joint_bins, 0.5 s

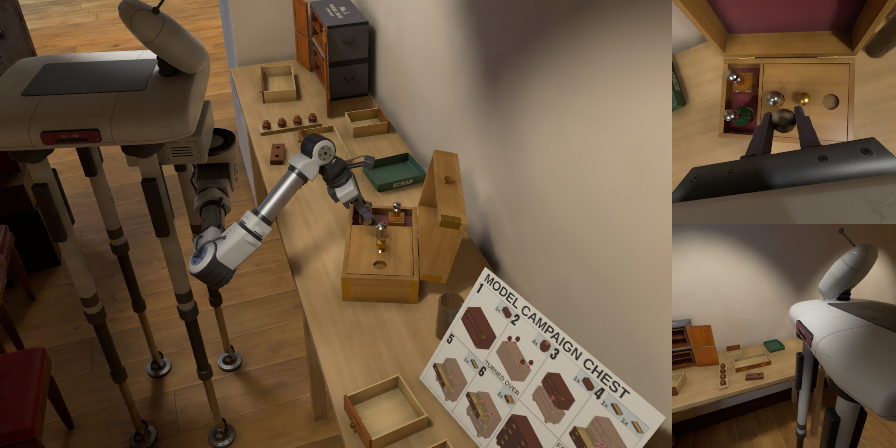R joints 90 84 -53 124 -88 97 24, 636 -201 190, 50 5 -86, 12 -99 0, 30. Torso joints 534. Base. Camera 528 -1423 1115, 2 79 -62, 100 -5 -3

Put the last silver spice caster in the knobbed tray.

141 114 109 105 99 116 109 1 128 128 128 128
